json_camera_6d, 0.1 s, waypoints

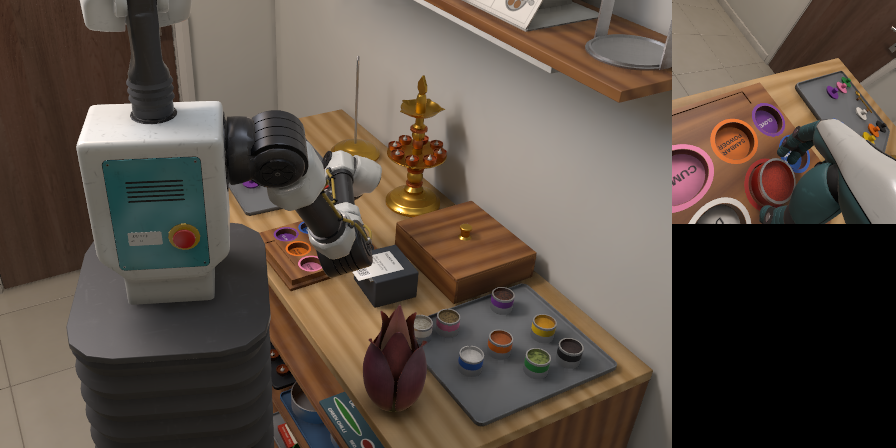R -31 17 1911, -2 83 56, -77 -36 52, 57, tips 15 10 125, 24 82 126, 6 81 125, -10 42 56, -22 41 51. Base. Camera 1924, 2 -83 -56
{"arm": {"position": [-0.031, 0.017, 1.911], "rotation": [-0.637, 0.419, -0.647, -0.771, -0.365, 0.523], "gripper": 0.057, "thumb": [0.015, 0.010, 0.125], "index": [0.024, 0.082, 0.126], "middle": [0.006, 0.081, 0.125], "ring": [-0.010, 0.042, 0.056], "little": [-0.022, 0.041, 0.051]}, "base": [0.000, 0.000, 0.000]}

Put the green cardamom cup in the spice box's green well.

{"arm": {"position": [-0.026, -0.011, 1.892], "rotation": [-0.626, 0.426, -0.653, -0.779, -0.360, 0.512], "gripper": 0.064, "thumb": [0.015, 0.007, 0.125], "index": [0.024, 0.086, 0.126], "middle": [0.007, 0.086, 0.125], "ring": [-0.010, 0.041, 0.061], "little": [-0.021, 0.039, 0.056]}, "base": [0.000, 0.000, 0.001]}
